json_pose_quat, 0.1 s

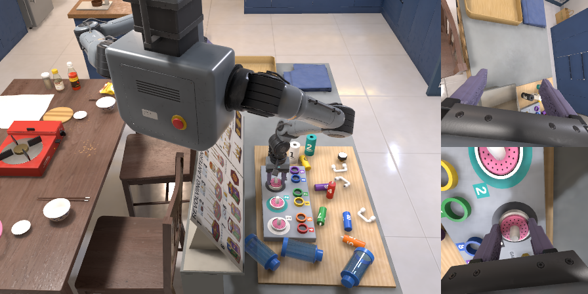R 360 -211 69, 0 0 -100, -40 92 0, 49. L 614 247 459, 55 -33 -76, 5 -90 43, 94. Base. Camera -820 -551 1304, 68 34 -65, 43 -90 -2
{"right": {"position": [0.360, -0.211, 0.069], "rotation": [0.001, 0.203, -0.979, 0.001], "gripper": 0.049}, "left": {"position": [0.614, 0.247, 0.459], "rotation": [0.205, 0.934, 0.089, 0.277], "gripper": 0.094}, "base": [0.000, 0.000, 0.000]}

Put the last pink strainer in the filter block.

{"right": {"rotation": [0.001, 0.202, -0.979, 0.000], "gripper": 0.060}, "left": {"position": [0.615, 0.247, 0.459]}}
